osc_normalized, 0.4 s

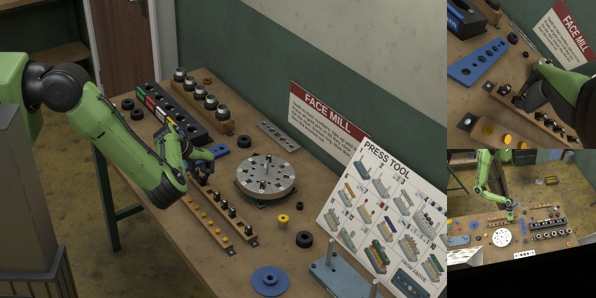R 339 -455 845, -14 -9 -99, 57 -82 -1, 3, tips 15 33 124, 16 59 126, 7 44 68, -10 40 60. Base. Camera -1043 -579 2063, 78 3 -62, 4 -100 -1

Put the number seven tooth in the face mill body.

[0.036, -0.057, 0.239, -0.113, -0.051, 0.171, 1.00, 0.000, 0.000, 0.000, 0.000, 0.000, 0.000, 0.000, 0.001, -0.021, 0.000, 0.007, -0.017, 0.000, 0.000, 0.000]
